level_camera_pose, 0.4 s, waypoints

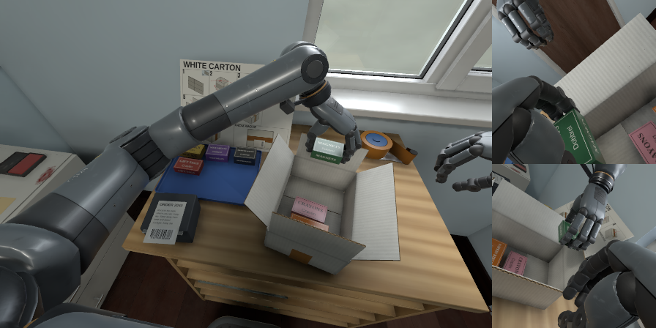R 400 317 244, -13 98 13, -73 -18 66, 14, tips 17 32 123, 25 61 125, 6 62 124, -14 62 121. L 201 359 365, 4 100 2, -93 3 38, 64, tips 17 -6 124, 27 -87 125, 6 -87 125, -16 -87 121. Base. Camera 559, 0 74 67, 100 0 0
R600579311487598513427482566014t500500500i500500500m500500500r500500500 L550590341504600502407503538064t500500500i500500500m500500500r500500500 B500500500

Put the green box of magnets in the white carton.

Rt499499501m500500501 L553616340505600503408503539049t502472497i499515499m500509499r500504500
